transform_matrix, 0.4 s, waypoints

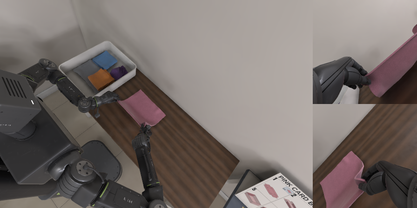R 439 -161 910, 32 82 -48, 43 -58 -70, 1, tips 14 32 104, 18 46 105, 4 46 104, -10 42 103, -24 44 92. L 437 77 909, 60 -17 -78, -77 14 -62, 0, tips 13 -34 106, 17 -48 107, 4 -43 106, -11 -38 102, -23 -39 92. Base. Camera 188 -357 1828, 40 24 -89, 70 -70 13
right matrix: 0.843 0.430 0.324 0.439 -0.021 -0.575 0.818 -0.161 0.538 -0.696 -0.476 0.910; gripper: 0.001; thumb: 0.014 0.032 0.104; index: 0.018 0.046 0.105; middle: 0.004 0.046 0.104; ring: -0.010 0.042 0.103; little: -0.024 0.044 0.092
left matrix: -0.214 -0.773 0.597 0.437 -0.975 0.138 -0.172 0.077 0.050 -0.619 -0.784 0.909; gripper: 0.000; thumb: 0.013 -0.034 0.106; index: 0.017 -0.048 0.107; middle: 0.004 -0.043 0.106; ring: -0.011 -0.038 0.102; little: -0.023 -0.039 0.092
base: 0.000 0.000 0.000

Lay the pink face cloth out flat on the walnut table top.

right matrix: 0.858 0.409 0.310 0.408 -0.017 -0.582 0.813 -0.162 0.513 -0.703 -0.493 0.873; gripper: 0.000; thumb: 0.014 0.046 0.098; index: 0.017 0.039 0.103; middle: 0.004 0.044 0.104; little: -0.023 0.044 0.092
left matrix: -0.179 -0.806 0.564 0.412 -0.983 0.115 -0.146 0.079 0.053 -0.580 -0.813 0.870; thumb: 0.014 -0.055 0.098; index: 0.017 -0.032 0.101; middle: 0.004 -0.036 0.103; ring: -0.011 -0.039 0.102
